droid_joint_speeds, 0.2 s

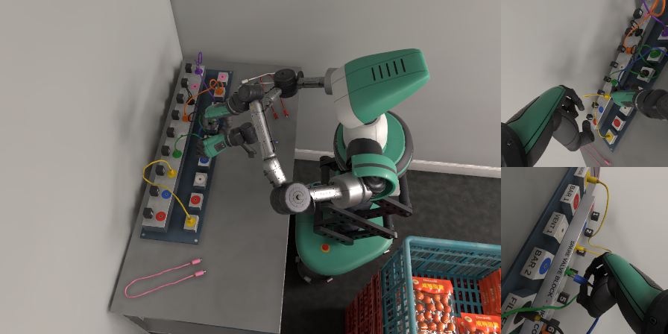R joints 83 17 -74 93 10 -72 -4, 662 18 129, 75 -49 -45, 54 84 -2, 1, tips 18 36 106, 19 58 108, 6 45 62, -10 43 56, -22 42 51. L joints 120 29 -69 90 67 -100 24, 568 104 340, 15 35 -92, -92 38 -1, 11, tips 17 -28 106, 18 -65 108, 6 -44 74, -10 -40 66, -22 -39 60. Torso joints 191. Base. Camera 368 874 1412, 6 -51 -86, -100 -8 -2

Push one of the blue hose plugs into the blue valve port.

[-0.13, 0.01, -0.07, -0.08, -0.16, 0.13, 0.09, 1.00, 0.000, 0.000, 0.000, 0.000, 0.000, 0.000, 0.000, 0.000, 0.000, 0.000, 0.000, 0.000, 0.000, 0.000, 0.000, 0.00, 0.00, 0.00, 0.00, 0.00, 0.00, 0.00, 0.88, 0.000, 0.000, 0.000, 0.000, 0.000, 0.000, 0.000, 0.000, 0.000, 0.000, 0.000, 0.000, 0.000, 0.000, 0.000, 0.000, 0.000, 0.000, 0.00]
